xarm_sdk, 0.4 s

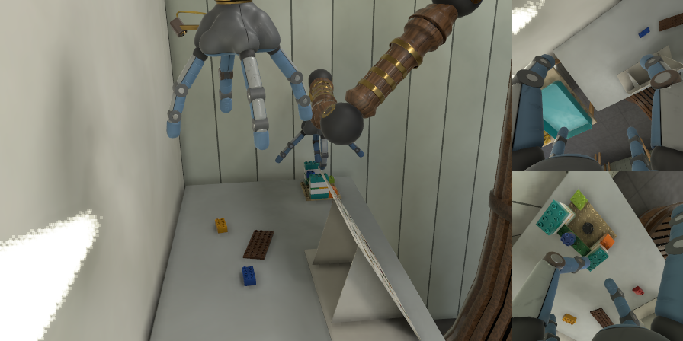R 308 -607 146, 0 0 -100, 19 98 0, 46, tips 0 -33 179, 146 0 157, 0 33 179, -146 0 157. L 773 152 551, 0 0 -100, 0 -100 0, 195, tips 0 110 179, 110 0 179, 0 -110 179, -110 0 179. Camera 964 912 769, -25 -90 -37, -96 28 -5
right.set_servo_cartesian([308.4, -606.6, 146.1, 179.9, 0.2, 168.9])
right.set_gripper_position(202)
right.move_thumb(0.0, -33.1, 178.6)
right.move_index(145.8, 0.0, 157.5)
right.move_middle(0.0, 32.9, 178.7)
right.move_ring(-145.9, 0.0, 157.4)
left.set_servo_cartesian([773.2, 152.3, 551.0, -180.0, 0.1, 0.0])
left.set_gripper_position(850)
left.move_thumb(0.0, 109.7, 178.8)
left.move_index(109.8, 0.0, 178.8)
left.move_middle(0.0, -109.7, 178.9)
left.move_ring(-109.8, 0.0, 178.8)

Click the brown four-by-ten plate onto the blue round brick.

right.set_servo_cartesian([308.9, -613.3, 149.4, 180.2, -0.1, 167.6])
right.set_gripper_position(201)
right.move_thumb(0.0, -32.8, 178.7)
right.move_index(145.5, 0.0, 158.0)
right.move_middle(0.0, 33.0, 178.2)
right.move_ring(-145.5, 0.0, 158.0)
left.set_servo_cartesian([773.1, 151.8, 550.9, -180.0, 0.1, 0.0])
